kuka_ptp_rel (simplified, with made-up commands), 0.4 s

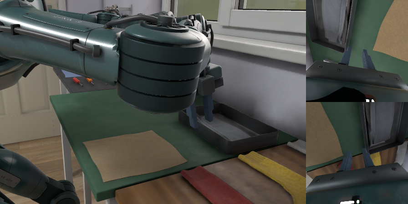R joints 79 53 -79 112 73 -87 -36, 472 -222 87, 23 0 -97, 97 7 23, 33. L joints 83 0 -85 84 68 -93 -4, 464 -82 90, 25 2 -97, -97 -6 -25, 33. Torso joints 272. Base. Camera 130 -728 327, 37 87 -32, 92 -38 3

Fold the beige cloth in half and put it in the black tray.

R: PTP_REL {A1 -1.38, A2 6.48, A3 1.24, A4 11.44, A5 7.20, A6 -5.37, A7 4.75}
R: GRIP(39.6)
L: PTP_REL {A1 -3.27, A2 -0.88, A3 2.54, A4 9.01, A5 5.80, A6 -5.36, A7 9.29}
L: GRIP(39.7)
